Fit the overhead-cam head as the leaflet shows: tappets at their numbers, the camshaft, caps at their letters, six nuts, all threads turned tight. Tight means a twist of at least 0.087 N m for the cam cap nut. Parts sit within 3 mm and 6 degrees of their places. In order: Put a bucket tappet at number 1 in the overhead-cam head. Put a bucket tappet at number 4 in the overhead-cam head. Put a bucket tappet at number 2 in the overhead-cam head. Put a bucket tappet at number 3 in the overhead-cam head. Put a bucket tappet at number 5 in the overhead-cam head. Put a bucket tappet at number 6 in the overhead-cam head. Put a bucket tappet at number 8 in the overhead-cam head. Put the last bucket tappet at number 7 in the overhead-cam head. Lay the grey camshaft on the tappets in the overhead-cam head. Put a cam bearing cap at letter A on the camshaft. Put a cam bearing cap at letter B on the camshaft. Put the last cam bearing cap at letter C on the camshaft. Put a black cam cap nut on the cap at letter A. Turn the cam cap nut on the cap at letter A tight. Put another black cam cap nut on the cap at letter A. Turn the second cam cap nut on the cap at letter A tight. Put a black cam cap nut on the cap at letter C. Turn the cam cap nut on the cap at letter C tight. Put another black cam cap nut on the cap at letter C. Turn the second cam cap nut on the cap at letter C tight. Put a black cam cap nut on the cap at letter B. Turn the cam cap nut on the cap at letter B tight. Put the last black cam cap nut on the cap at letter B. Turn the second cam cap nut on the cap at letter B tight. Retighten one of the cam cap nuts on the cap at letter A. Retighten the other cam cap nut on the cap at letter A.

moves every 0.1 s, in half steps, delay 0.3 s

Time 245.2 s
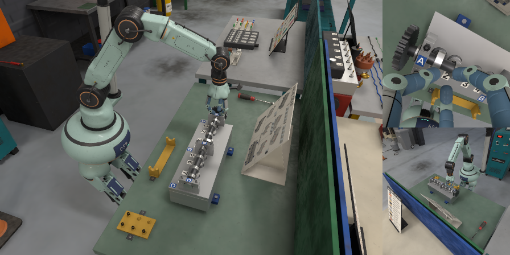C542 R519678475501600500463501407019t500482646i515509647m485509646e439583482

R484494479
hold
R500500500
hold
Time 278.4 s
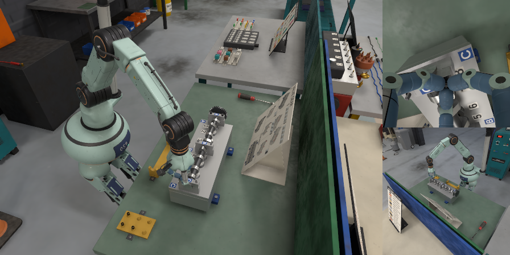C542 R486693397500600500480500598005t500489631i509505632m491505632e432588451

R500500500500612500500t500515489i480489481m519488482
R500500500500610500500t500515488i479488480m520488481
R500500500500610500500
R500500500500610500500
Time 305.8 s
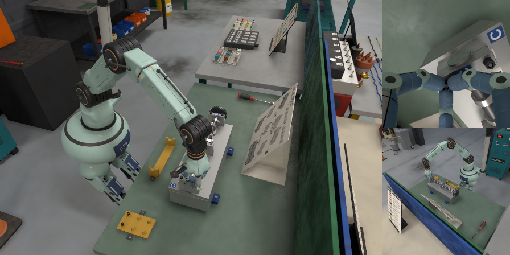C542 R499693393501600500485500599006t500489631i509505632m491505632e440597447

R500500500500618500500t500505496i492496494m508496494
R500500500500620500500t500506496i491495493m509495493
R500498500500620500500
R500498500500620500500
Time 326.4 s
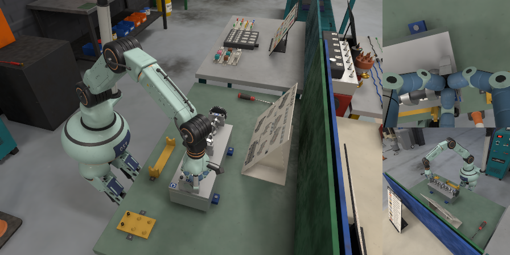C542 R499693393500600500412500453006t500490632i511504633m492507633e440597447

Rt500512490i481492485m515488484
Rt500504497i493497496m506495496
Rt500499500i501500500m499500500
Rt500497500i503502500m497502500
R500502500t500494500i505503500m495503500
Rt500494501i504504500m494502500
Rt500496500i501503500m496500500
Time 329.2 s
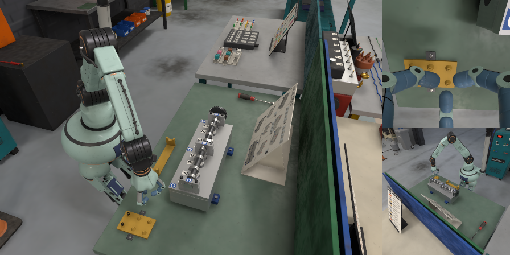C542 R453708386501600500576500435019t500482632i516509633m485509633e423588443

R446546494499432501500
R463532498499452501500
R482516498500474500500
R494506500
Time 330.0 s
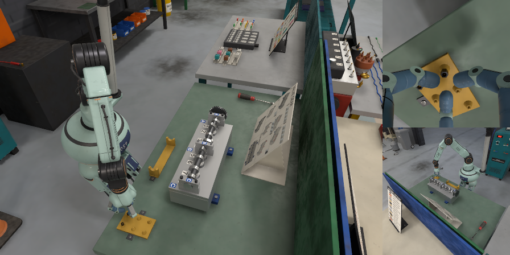C542 R433726384501600500598499519019t500482632i516509633m485509633e419594433

R499534499
R500528500
R500516500
hold
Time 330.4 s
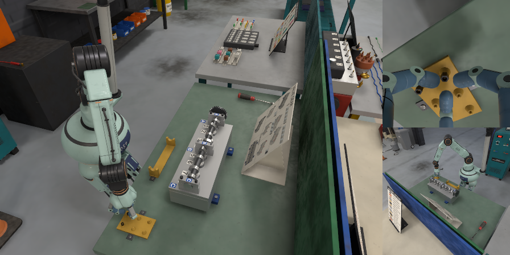C542 R432730383500600500598500519019t500482632i516509633m485509633e420597430

hold
Rt500505501i495497500m505497500
hold
Rt500505500
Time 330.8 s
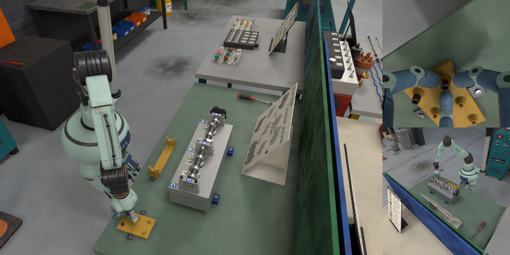C542 R432733383500600500598500519019t500482632i516509633m485509633e420598429

Rt500505500i495497500m505497500
Rt500505500i495497500m505497500
Rt500500499i499499499m501500499
R500502500t500503497i496497496m505497496
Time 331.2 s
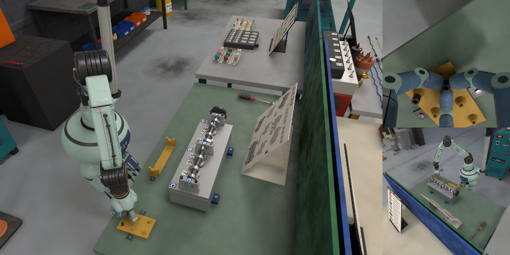C542 R432733383500600500598500519008t500488633i511506633m490506633e420598429

Rt500506494i492495492m509495492
Rt500508494i489494491m511494491
hold
Ri491495493
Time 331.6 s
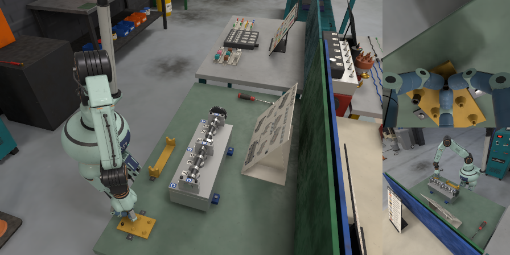C542 R432733383500600500598500519006t500488633i509505632m491505633e420598429

Ri491495494
hold
R501498501
R503484503499498501500
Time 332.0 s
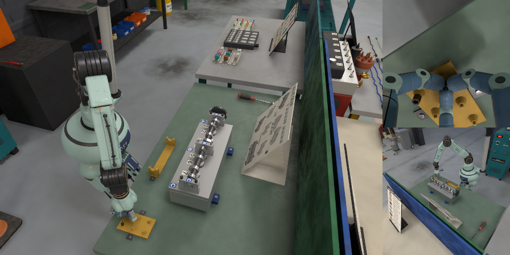C542 R432733383500600500598500519005t500489632i509505631m491505632e420598429

R508468506499492501500
R524454521500476500500
R543450536500458500500
R558446550501444501500
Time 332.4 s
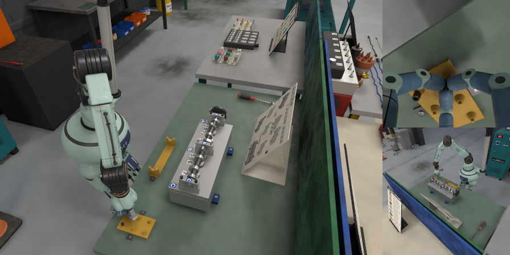C542 R433730384500600499598500521005t500489632i509505632m491505632e420596431

R568446557501436501500
R569444559501434499500
R569444559501434499500
R570444560503432500500
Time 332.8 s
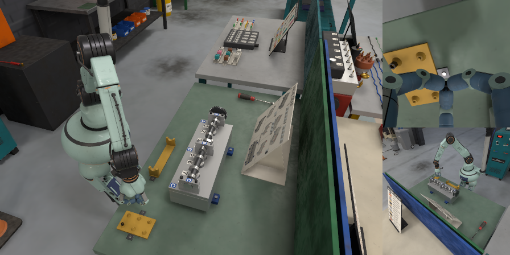C542 R443720393499600499585501552005t500489632i509505632m491505632e422590440

R570444560503432500500
R569444559501434499500m509494493
R569444559500434500500
R570444560501434501500
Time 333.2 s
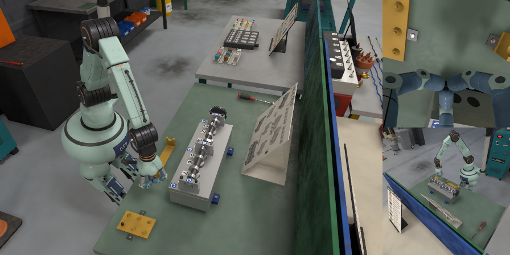C542 R458708406500600500549501587005t500489632i509505632m491505632e423583453

R570446560503434500500
R572450559503432500500
R575454562501432499500
R579466567501430499500
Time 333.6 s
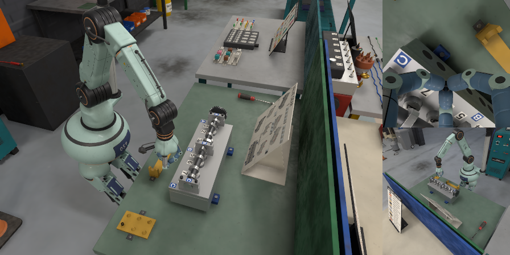C542 R475694421499600499495501600005t500489632i509505632m491504632e423578466

R579480567503432500500
R576492564503436500500
R569502559501442499500
R547516541501462499500
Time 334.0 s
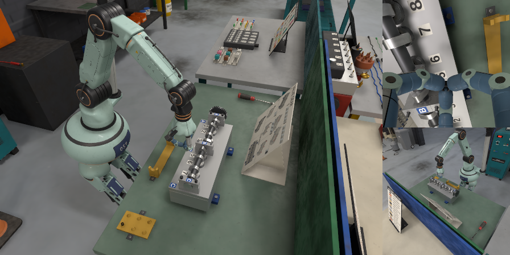C542 R491686435499600499445500584005t500489632i509505632m491504632e427578471

R523524520501482499500
R508518506
R501508501501498499500
hold
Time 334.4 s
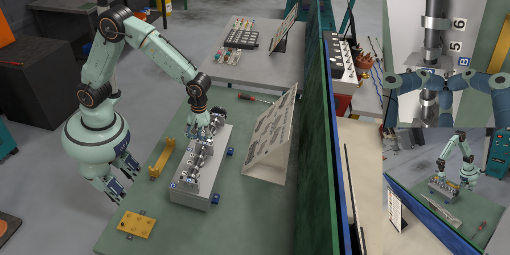C542 R502689445499600500423500563005t500489632i509505632m491504632e433581472

R499500499
R499500499
R494508500
R490518501500500497500
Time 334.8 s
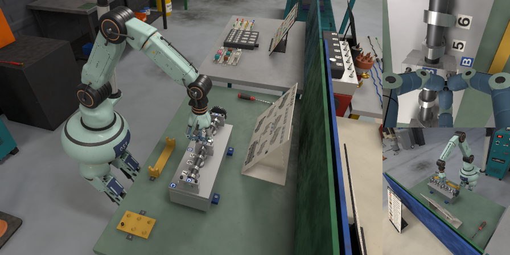C542 R502690445500600500422500563005t500489632i509505632m491504632e434582472

R493520501
R497516500
R500510500
hold
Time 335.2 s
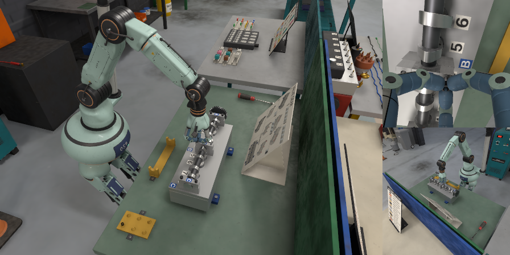C542 R501692445501600500422501563005t500489632i509505632m491504632e433581472

hold
R500500500500550500500
R500498500500598500500
R500498500500614500500
R500500500500616500500
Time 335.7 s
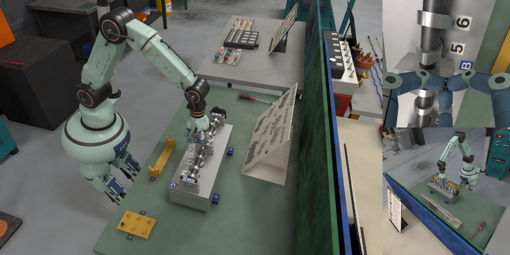C542 R501693445501600500425501566004t500489632i508505631m491504632e434582472

R499500499500618500500
R499500499500618500500
R499500499500616500500
R499498499501618499500i492494494
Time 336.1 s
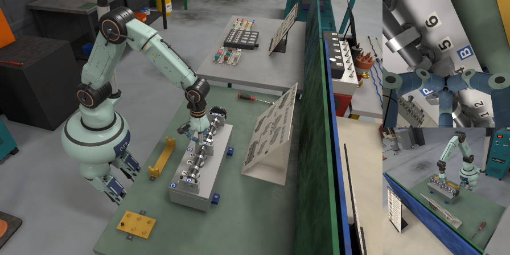C542 R501693445501600500501500600005t500489632i509505632m491504632e434582472

R499498499501616499500
R499500499501616499500
R500500500500618500500
R499498499500618500500
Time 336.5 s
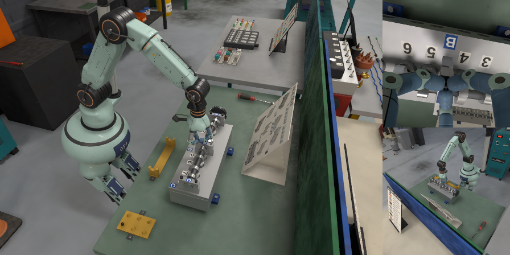C542 R501693445501600500570499571005t500489632i509505632m491505632e434582472

R497498500501616499500
R499500501501616499500
R500500500500618500500
R500498500500616500500
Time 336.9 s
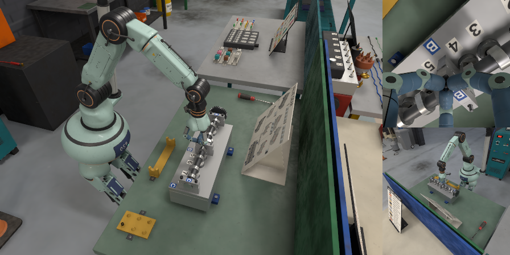C542 R501693445501600500598499481005t500489632i509505632m491505632e434582472

R499498501501616499500
R499498501501618499500
R500498500500618500500
R500498500500616500500
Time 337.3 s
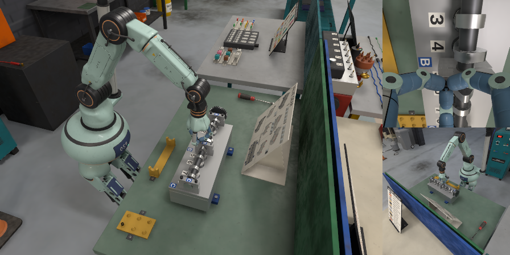C542 R501693445501600500549499413005t500489632i509505632m491505632e434582471

R500498500500618500500
R500498500500618500500
R500498500499618499500
R500498500499618499500
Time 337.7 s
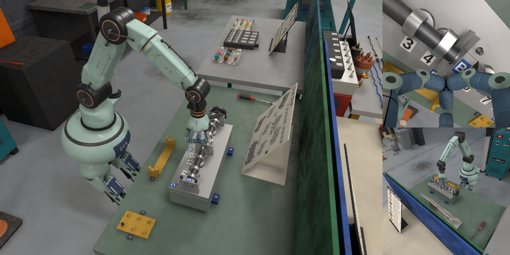C542 R501693445501600500474500403005t500489632i509505632m491505632e434582471

R500498500500618500500
R500498500500608500500t500507496i490495493m509493493
R500498500500568500500
R500498500500524500500
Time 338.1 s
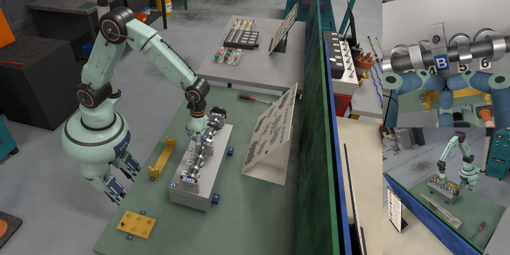C542 R501693445501600500405501468005t500489632i509505632m491505632e434582472

hold
hold
Rt500505496i493496494m507495494
Rt500502499i497498498m503498498
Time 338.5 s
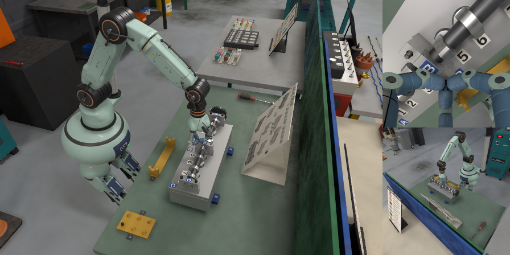C542 R501693445501600500400501510005t500489632i509505632m491504632e434582472

Rt500499500i501500500m499500500
R500498500500492500500t500497500i503501500m497501500
R500500500500450500500t500496500i503502500m497502500
R500500500500406500500
R500500500500384500500i502501500m498502500
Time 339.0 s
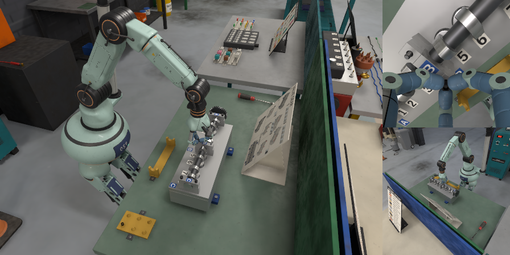C542 R501693445501600500400501509007t500488633i510506633m490505633e434582472

R500500500500382500500i502501500
R500500500500382500500
R500500500500380500500
R500500500500382500500
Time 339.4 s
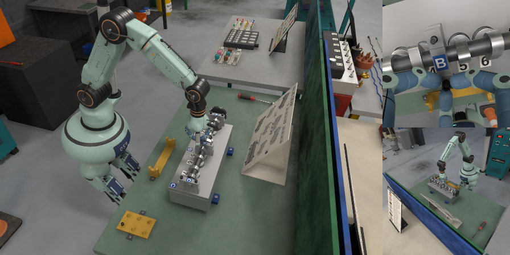C542 R501693445501600500424501435014t500484633i513507632m487507633e434582472

R500500500499380501500
R500500500499382501500
R500500500500382500500
R500500500501380501500
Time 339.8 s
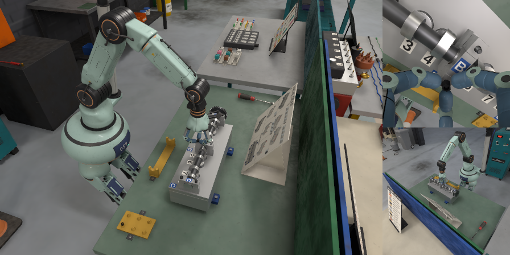C542 R501693445501600500492500400015t500484633i514508632m486507633e434582472

R499500499500380500500
R500500500500382500500
R500500500499382501500
R500500500499380501500
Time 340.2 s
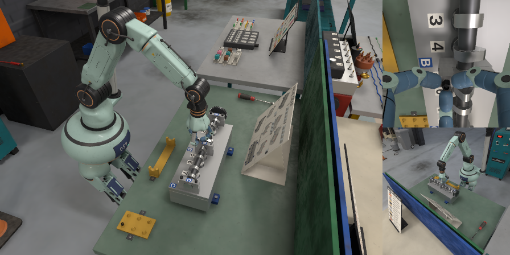C542 R501693445501600500580499440015t500484633i514508632m486507633e434582472

R500500500500380500500
R500500500500382500500
R500500500499380501500
R500500500499382501500
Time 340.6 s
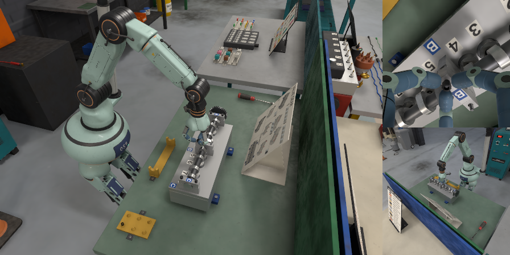C542 R501693445501600500597499523015t500484633i514508632m486507633e434582472

R500500500500382500500
R500500500500382500500
R500500500500380500500t500505500i496498500m505498500
R500500500499382501500
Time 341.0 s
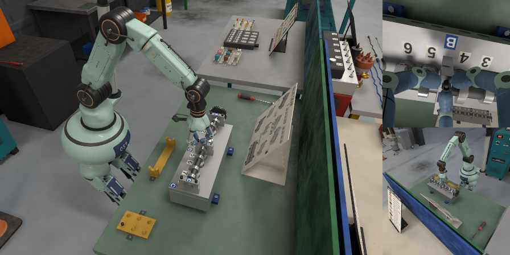C542 R501693445501600500543500590015t500484633i514508632m486507633e434582472

R500500500499390501500t500505500i496498500
R500500500500432500500t500500499i496497500m500500499
R500500500500482500500t500499499i498499500
R500500500500546500500t500503498i496498497m505497497
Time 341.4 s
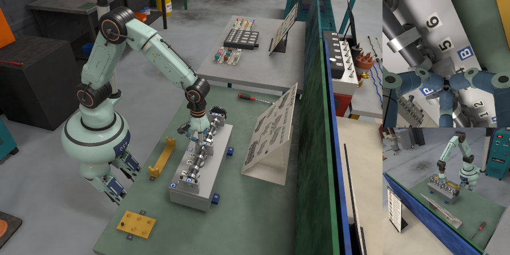C542 R501693445501600500468501595009t500488633i511506633m489506633e434582472

R500500500500594500500t500506497i494496495m509495495
R500500500500616500500t500507496i493496493m509495494
R500500500500618500500t500507496i492495493m509494493
R500500500501618499500i491495493m510494493
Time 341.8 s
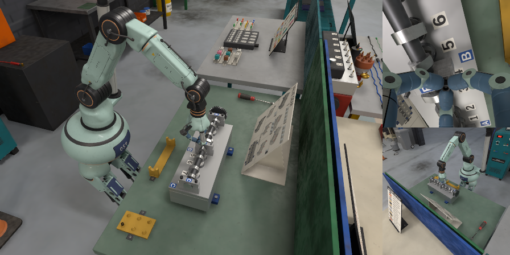C542 R501693445501600500473500596007t500489632i509505633m490506632e434582472

R500500500501618499500t500507495i490495493m510494492
R500500500500620500500
R500500500500620500500
R500498500500618500500
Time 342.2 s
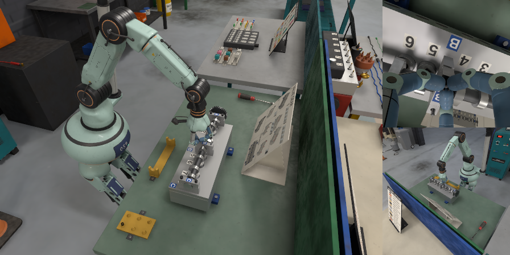C542 R501693445501600500565499576005t500490632i509505632m491506632e434582471

R500498500500618500500
R500500500500618500500
R500500500500620500500
R500498500501618499500
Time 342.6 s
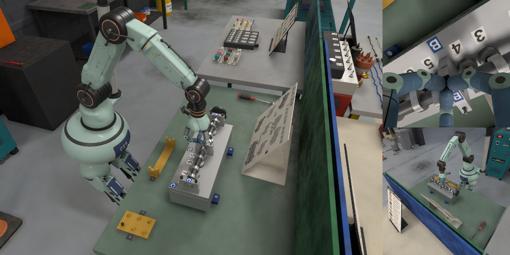C542 R501693445501600500600499497005t500490632i509505632m491506632e434582472

R499498499501618499500
R499498499500618500500
R500498500500618500500
R500498500500618500500
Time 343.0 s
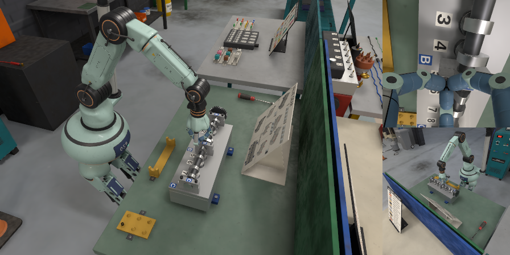C542 R501693445501600500560500420005t500490632i509505632m491506632e434582471

R499498499500620500500
R499498499500618500500
R499498499499620499500
R499498499499616499500
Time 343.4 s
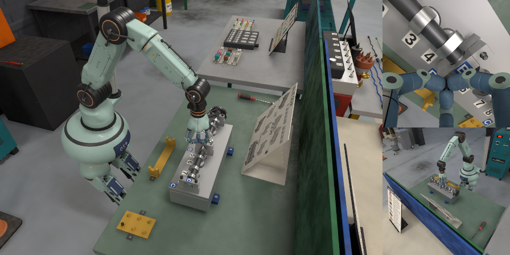C542 R501693445501600500477500403005t500490632i509505632m491506632e434582471

R499498501500618500500t500506496i493497495m508496494
R499498501501618499500t500502499i497499499m503498499
R500498500500608500500t500499500i501500500m499500500
R499498499500570500500t500497500i503501500m497501500
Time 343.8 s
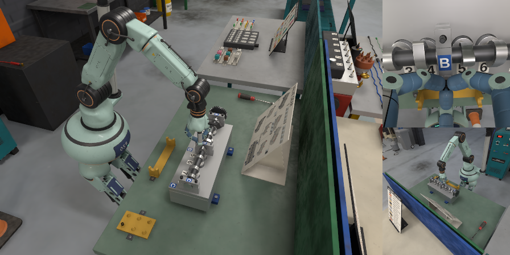C542 R501693445501600500409501458005t500490632i509505632m491505632e434582472

R500500500500516500500t500496499i503502499m497502499
R500500500500454500500
R500500500500406500500i502502500
R500500500500386500500t500499500
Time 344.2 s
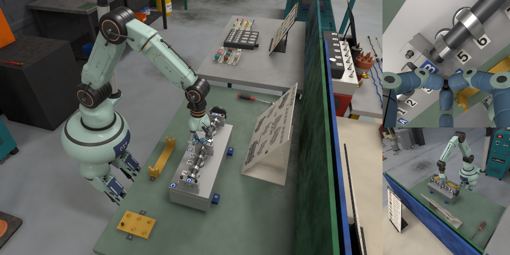C542 R501693445501600500400501507011t500486632i512506632m488507632e434582471

R500500500500382500500t500499501m499500501
R500500500500380500500
R500500500500382500500
R500500500500380500500
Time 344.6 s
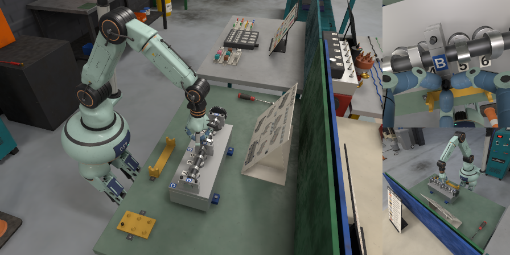C542 R501693445501600500417501444014t500485632i513508632m487508632e434582471

R500500500500382500500
R500500500500380500500
R500500500500380500500
R500500500500382500500
